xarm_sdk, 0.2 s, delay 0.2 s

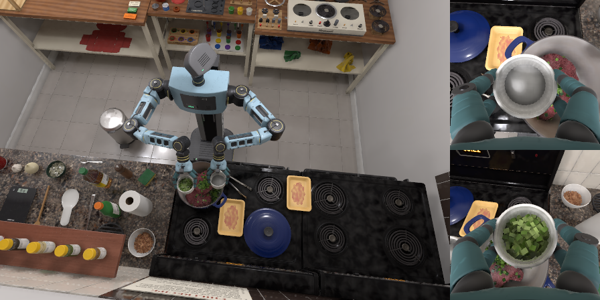R 588 -2 263, 72 11 -68, 15 -99 1, 78, tips 19 -47 131, 19 48 131, -19 46 131, -19 -45 131. L 530 157 199, 61 3 -79, 4 -100 0, 75, tips 19 46 131, 19 -45 131, -19 -45 131, -19 45 131. Base. Camera 857 238 1490, -36 -4 -93, -11 99 -1
right.set_servo_cartesian([588.0, -1.9, 263.3, 179.4, -47.0, 9.3])
right.set_gripper_position(597)
right.move_thumb(18.5, -46.6, 130.8)
right.move_index(18.6, 48.0, 131.3)
right.move_middle(-18.6, 45.9, 131.3)
right.move_ring(-18.6, -45.2, 131.4)
left.set_servo_cartesian([529.8, 157.4, 199.0, -179.8, -37.9, 2.3])
left.set_gripper_position(574)
left.move_thumb(18.7, 46.3, 130.6)
left.move_index(18.6, -45.3, 131.0)
left.move_middle(-18.6, -45.1, 131.4)
left.move_ring(-18.6, 45.0, 131.4)
base.move(0.0, 0.0, 0.0)

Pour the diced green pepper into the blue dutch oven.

right.set_servo_cartesian([513.5, 64.7, 206.1, 181.0, -45.3, 19.4])
right.set_gripper_position(486)
right.move_thumb(18.6, -15.5, 126.2)
right.move_index(19.6, 3.0, 122.3)
right.move_middle(-17.6, 0.9, 120.4)
right.move_ring(-17.6, -1.2, 120.5)
left.set_servo_cartesian([540.4, 275.2, 208.4, -179.8, -38.1, -0.1])
left.set_gripper_position(461)
left.move_thumb(18.4, 13.6, 125.7)
left.move_index(18.6, 1.7, 119.0)
left.move_middle(-18.6, 2.9, 118.4)
left.move_ring(-18.6, -2.9, 118.4)
base.move(0.0, -0.3, 0.0)
